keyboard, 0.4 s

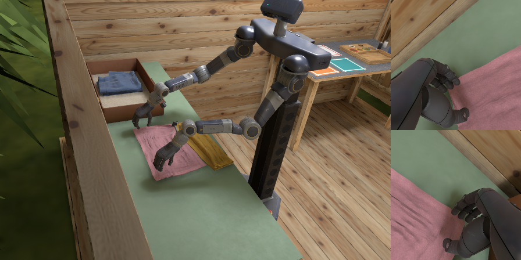R -206 1112 1585, 0 100 -1, -90 0 -44, 45, tips 14 16 124, 21 76 126, 4 77 125, -12 77 121, -28 79 109. L -61 1108 1255, 0 100 0, 89 0 45, 45, tips 15 -17 124, 21 -76 126, 4 -77 125, -12 -77 122, -28 -78 109. Base. Camera 1165, 5 58 82, 100 -9 0

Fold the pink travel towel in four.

R> d33 r15 x1 L> d24 r15 w29 x1
